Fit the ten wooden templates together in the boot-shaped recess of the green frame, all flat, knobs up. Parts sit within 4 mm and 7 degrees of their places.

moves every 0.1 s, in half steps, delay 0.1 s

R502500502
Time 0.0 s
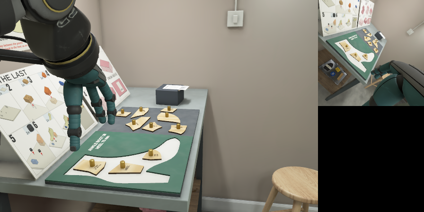C518 R475539350500600500524500597081t513490603i518589604m503590605e434519261

B501498501
B502493504
B505486508
B507479512
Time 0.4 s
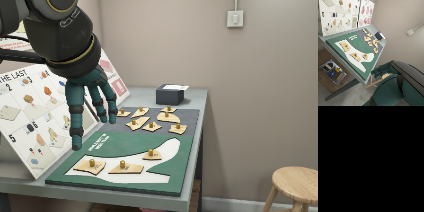C518 R476539350500600500523500597081t513490603i518589604m503590605e435519261

B510473516
B512467519
B515460523
R504500501 B517455526
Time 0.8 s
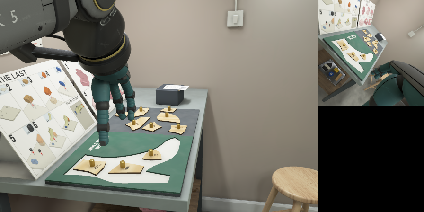C518 R483539353500600500519500598081t513490603i518589604m503590605e447519262

B518450529
B520445532
B522441534
B524438536
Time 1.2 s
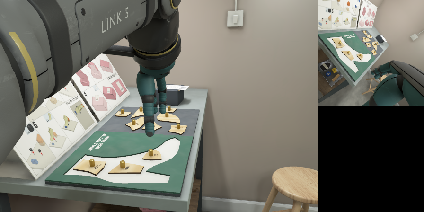C518 R497539360500600500511500599081t513490603i518589604m503590605e469519266

B525436538
B525434539
B525432539
B526431540
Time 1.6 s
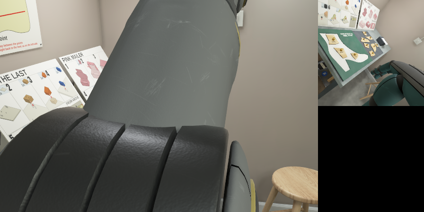C518 R517539372500600500498500600081t513490603i518589604m503590605e497519275

B526432540
B526433539
B525434538
B524436537
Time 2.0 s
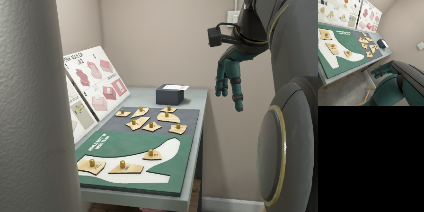C518 R535539386500600500486500599081t513490603i518589604m503590605e526519287

B523440536
B521443533
B520447531
B518452528
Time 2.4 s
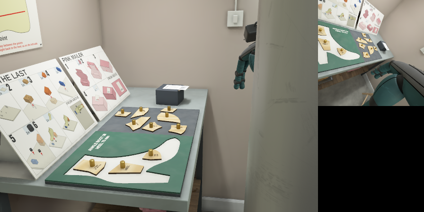C518 R547539398500600500477500597081t513490603i518589604m503590605e551519300

B516458525
B513463521
B511469518
B509475514
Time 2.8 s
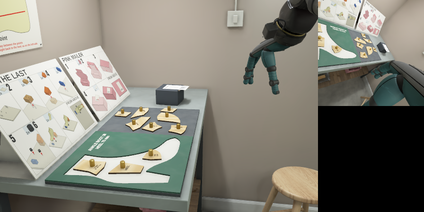C518 R557539410500600500469500595081t513490603i518589604m503590605e567519312

B506482510
B504489506
B502496503
B502496505
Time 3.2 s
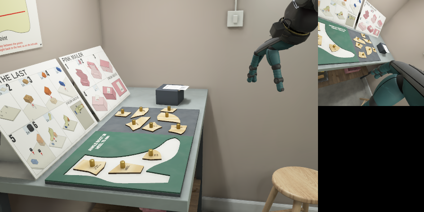C518 R560539414500600500467500594081t513490603i518589604m503590605e574519317

B505490512
B510482521
B515476530
B519470538
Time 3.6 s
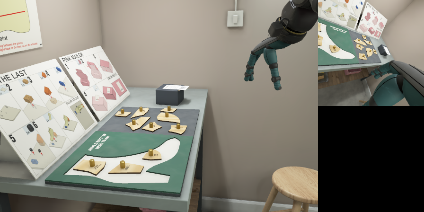C518 R559539418500600500462500593081t513490603i518589604m503590605e577519320

B523464545
B526458551
B529453557
B532449563
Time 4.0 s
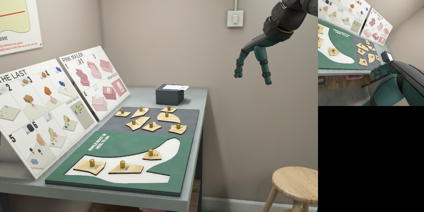C518 R557539428500600500451500587081t513490603i518589604m503590605e587519335

B535446567
B537443571
B539441573
B540440575
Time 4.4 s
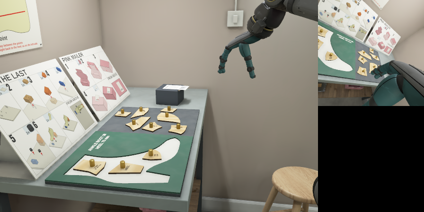C518 R550539447500600500433500574081t513490603i518589604m503590605e599519360

B540440576
B539440575
B538441573
B537443571
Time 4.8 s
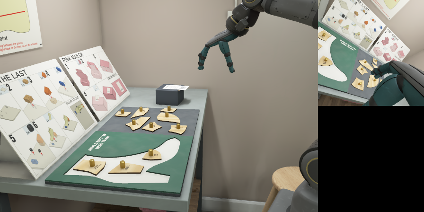C518 R540539464500600500418500558081t513490603i518589604m503590605e607519390

B535446568
B533449563
B530453558
B527458552
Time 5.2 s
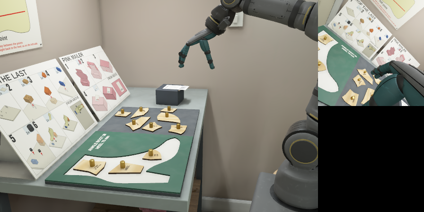C518 R527539477500600500408500540081t513490603i518589604m503590605e608519418

B523463545
B519469538
B515476530
B510482522
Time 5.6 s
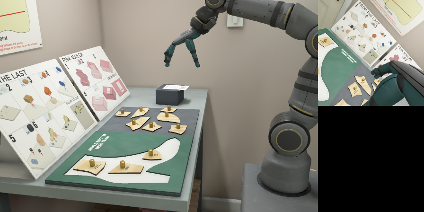C518 R518539483500600500404500529081t513490603i518589604m503590605e605519437

B506489513
hold
hold
hold
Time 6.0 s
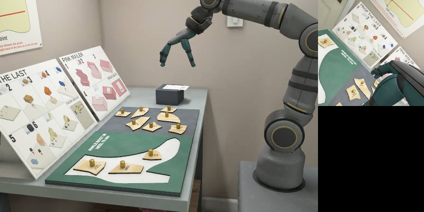C518 R515539485500600500403500525081t513490603i518589604m503590605e603519443

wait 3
Ri501500500
Rm501500500
Ri502500500m502500500
hold
hold
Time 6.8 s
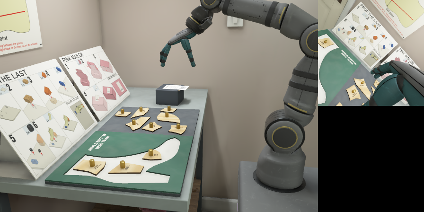C518 R515539485500600500403500525081t513490603i520589604m505590605e603519442

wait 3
B504500500
B513500500
B520500500
B517500500
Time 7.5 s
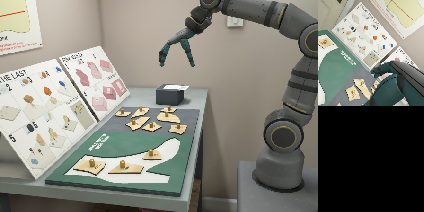C518 R513539485500600500403500525081t513490603i520589604m505590605e601519443

hold
hold
hold
hold
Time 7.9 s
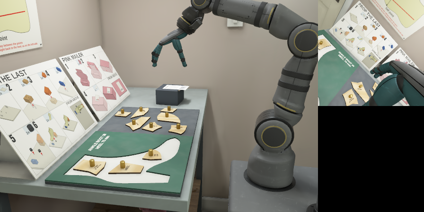C518 R509539486500600500403500525081t513490603i520589604m505590605e597519444

hold
R490510486500496500500t500505501i500492501m500494500
R479522470500490500500t500511501i500486501m500489500
R464538449500482500500t500512501i500486501m500488500
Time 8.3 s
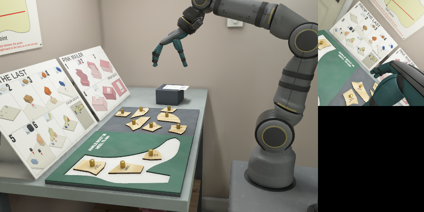C518 R508540486500600500403500525081t513491604i520587605m505588605e597519444

R451550433500474500500t500512500i500489500m500488500
R443562417500470500500t500511500i500489500m500488500
R437570408500468500500t500512500i500489500m500488500
R436574404500466500500t500512500i500496500m500488500
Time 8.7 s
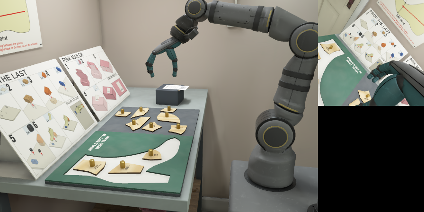C518 R501547476500600500401500513054t513505605i520570606m505573605e597519445

R436576404498466500500t500504500i500495500m500495500
R435580405498466500500t500503500m500496500
R437582406498466500500t500499500i500499500m500499500
R439584408500466502500t500507499i500496499m500495499
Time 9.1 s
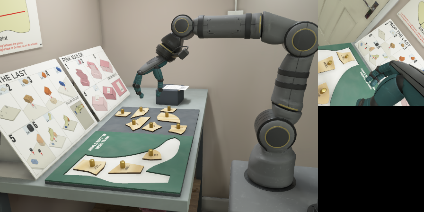C518 R492557463500600500400500496037t513514605i520564606m505563605e592518446

R441588408500468502500t500502500i500499500m500499500
R440590412500470502500t500504499i500497499m500498499
R443594417500470500500t500499500i500501500m500501500
R450594428500474500500
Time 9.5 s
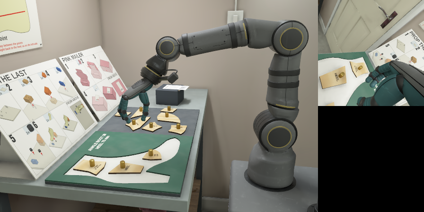C518 R481573446500600500403500475030t513518604i520561605m505560605e582518448

R460588440500478502500
R471574456498484502500
R480558472
R488536486
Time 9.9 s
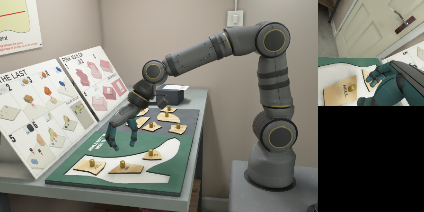C518 R473588435500600500407500463032t513517604i520561605m505561605e571519448

R495518493500498500500
hold
hold
R500500502
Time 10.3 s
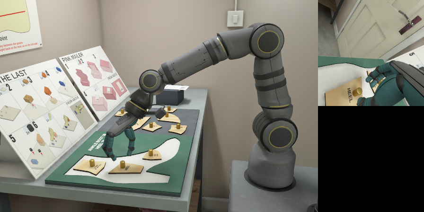C518 R472592433500600500408500461032t513517604i520561605m505561605e568519448

hold
hold
hold
R499498504
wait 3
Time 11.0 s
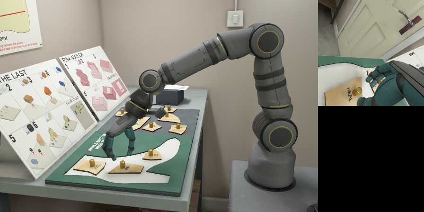C518 R472592433500600500408500461032t513517604i520561605m505561605e568519448

R499514496t500502500i500498500m500498500
R499528494t500505500i500496500m500496500
R501534492i500495500
R501532496t500504500i500496500m500496500
R500522500t500503500i500496500m500496500
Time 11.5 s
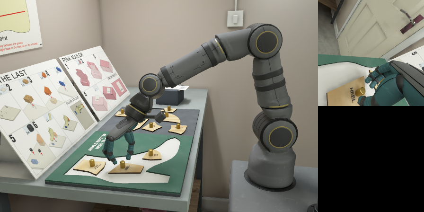C518 R472596432500600500408500461025t513521604i520558605m505558605e567519448

Rt500503500i500496500m500496500
R500506502t500504500i500495500m500496500
Ri500495500m500496500
Rt500504500i500495500m500496500
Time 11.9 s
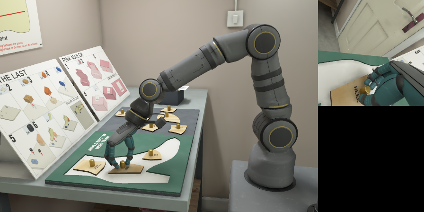C518 R472598432500600500408500461017t513524604i520553605m505553605e566520448

Rt500504500i500495500m500496500
Rt500504500i500495500m500496500
R500498502t500499500i500500499m500496500
R500488502i500500499m500496500
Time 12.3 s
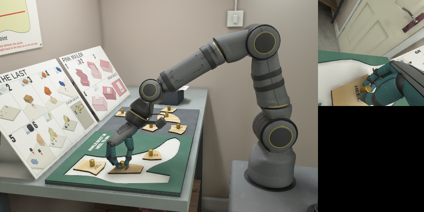C518 R472599432500600500408500461009t513527605i520549606m505549605e566520448

R502476500m500495500
R509454495m500495500
R521440485t500506499i499499500m500500499
R549446466498500500500i499498500m500501499
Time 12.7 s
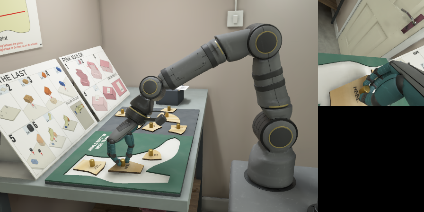C518 R472596432500600500408500461009t513525605i520549605m505544605e568519448

R574466448t500506499
R581498443i500496499
R569524451m500499500
R544536471t501504499i499495498
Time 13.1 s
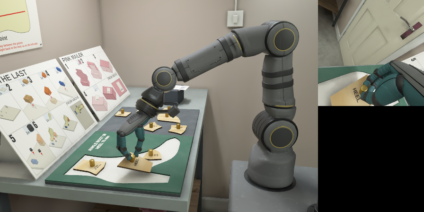C518 R482589425500600499408500461006t512528604i520550606m505544604e578518447

R523536486
R509526495t501505499m500499500
Ri499495499
hold
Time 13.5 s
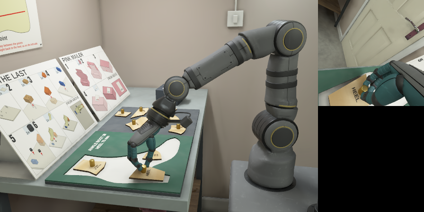C518 R487595421500600499408500461005t512528604i520549605m505543604e581518447

Rt502505499
Rt502506498i499494498m500499499
hold
R500498502496502497500i499493498m500498500
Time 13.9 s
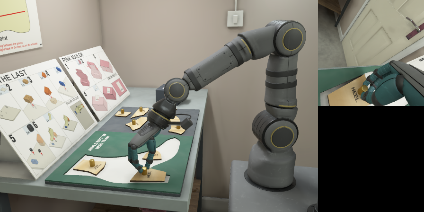C518 R487595421500600499408500461004t512529604i520549606m505543604e581518447

R497496504489504494500t502506499m500499500
R497494506483508491500
R495494505479510490500t502507499
R497496506483508493500t502507498
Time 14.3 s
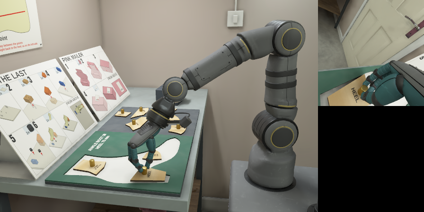C518 R487595421503600495407501463004t512529604i520549606m505541604e581518447

R497500504
R500504502t503507498i498493497
R500506502
R500508502
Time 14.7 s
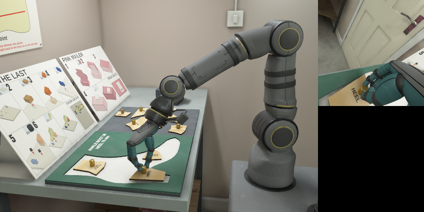C518 R487595421505599487406501466003t512529604i521549606m505541604e580518447

R500508502
R502508500
R508506499
R511504498
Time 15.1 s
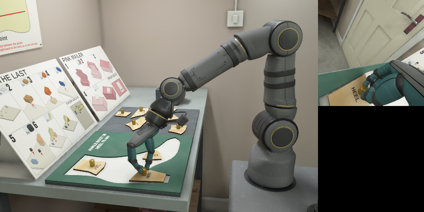C518 R487596421505599487406501466003t512529604i520549606m505541604e579518447

R513502498
R511504498
R506504499
R502504500
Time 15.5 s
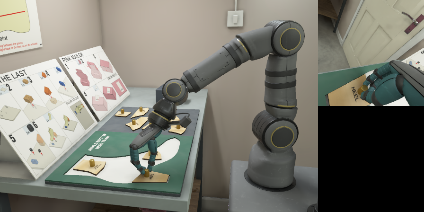C518 R489597421505599487406501466003t512529605i520549606m505541604e581518447

hold
hold
hold
R499482504t501504499i499496499
R500466512t500499500i500499500
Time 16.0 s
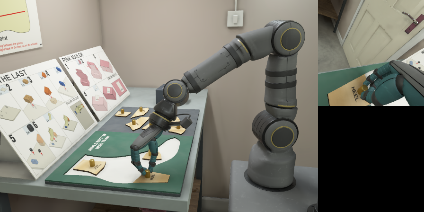C518 R489597420505599487406501466003t512529604i520549606m505541604e581518447

R501454539504498503500i500501500m500501500
R502456569508496503500t500498500i500501500m500502500
R503468600513494506500t500498500i500503500m500503500
R502482614515494507500t500494500i500507500m500512501
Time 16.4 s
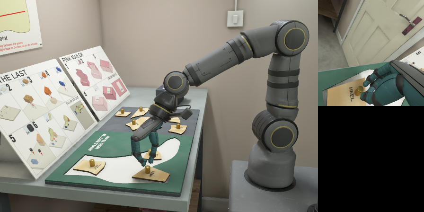C518 R490592425505599489406500465005t512528605i520550606m505542604e584518448

R504498616515494507500t500489500i500511500m500517502
R504510604513494504500t501491500m500516501
R502522580510496504500
R501528553508498503500m500504500
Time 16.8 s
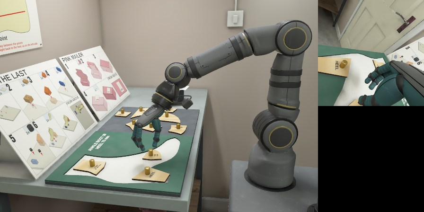C518 R491590443501600497408500462027t512519605i520560606m505557605e586518449

R499522528
R500512514
hold
hold
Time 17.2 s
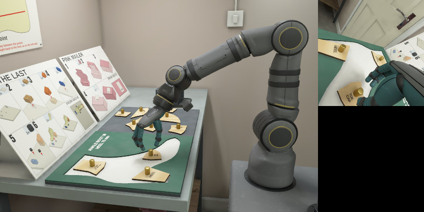C518 R491593450500600500408500461032t513517605i520562606m505561605e585518449

hold
R501512496500500498500t500504500i500495499m500497500
R501522494t500506500i500493499m500495500
R501526494t500506500
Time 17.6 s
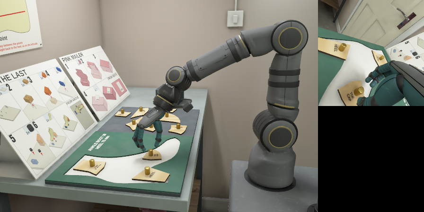C518 R491595450500600500408500461029t513518605i520559605m505560605e585518449

R501524496t500505500i500495500m500495500
R500516500t500505500i500496500m500495500
R500510500i500496500m500495500
Rt500505500i500495500m500495500
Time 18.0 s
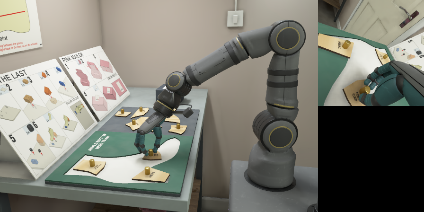C518 R491598449500600500408501461017t513524605i520554605m505554605e583518449

Rt500505500i500496500m500495500
Rt500505500i500495500m500495500
Rt500500499i499500500m500495500
Rm500495500
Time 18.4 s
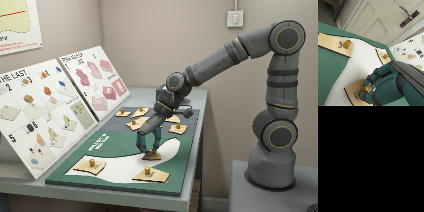C518 R491599449500600500408500461008t513528605i521549606m505548605e583518449

Rt500506498i499497499m500499499
R500490502t500511497i500495498m500499498
R499478504t500510498i500496499
R503458509t501508499
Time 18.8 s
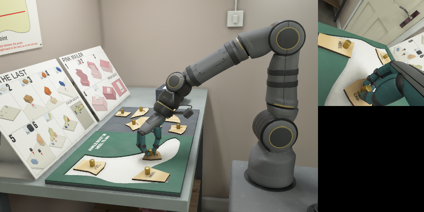C518 R491598449500600500408501461007t512529604i520550605m505547605e583518449

R511444520500504500500t501506499i499495499m500498499
R529444546500510500500
R546456573500518500500
R559476593500522500500
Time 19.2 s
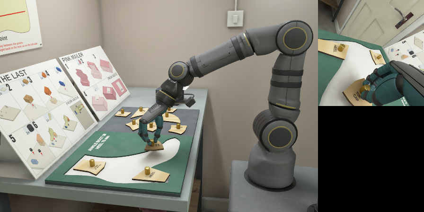C518 R494590454500600500407500464006t512530605i521550606m505546604e588518449

R562496600500524500500t502507498i498493498
R554518589500522500500t503508498
R543534570500518498500i498492497
R527538543
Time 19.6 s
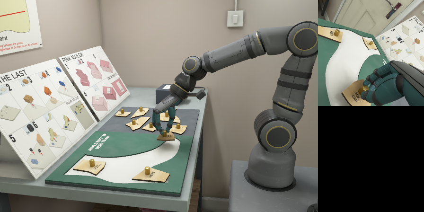C518 R504590468500600500403500476006t512530605i520550606m505546604e596519448

R512534522500506498500
R505524509t503509497
hold
hold
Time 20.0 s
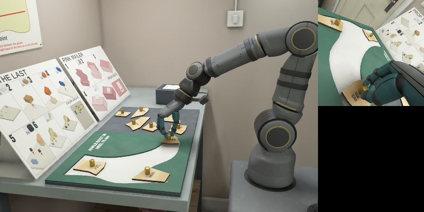C518 R506595472500600500402500480005t513530605i520550606m505546604e596519448

hold
hold
R500498502498506502500
R502496502493514503500
R504494501489520504500
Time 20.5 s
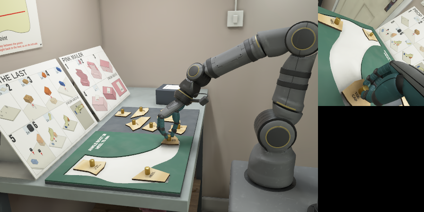C518 R506595472500600500402500480005t513530605i520550606m505546604e596519448

R504494501489522506500
hold
R500502500
R500506500498504500500
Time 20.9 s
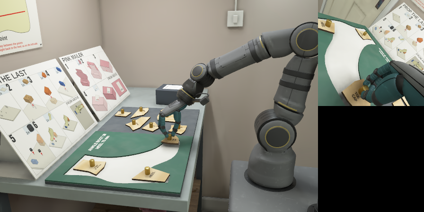C518 R507594472497600494400496491005t513530605i520550606m505546604e599520447

R500508502
R500510502
R500510502500500500500
R499508504m500500501
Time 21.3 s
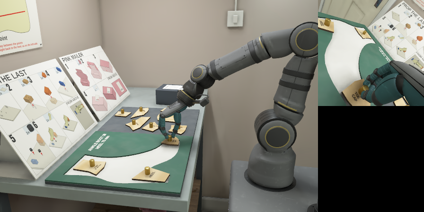C518 R507596472497600494400497493005t513530605i520550606m505546604e599520447

R501504508
R502502511
R502502511
R501504506
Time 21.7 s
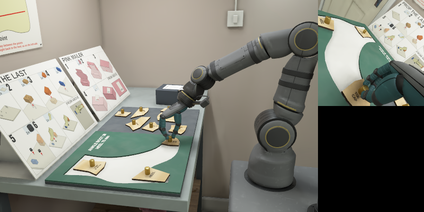C518 R507597473497600494400496493005t513530605i520550606m505546605e598520448

R499504504
R500504502t504508497
hold
hold
hold
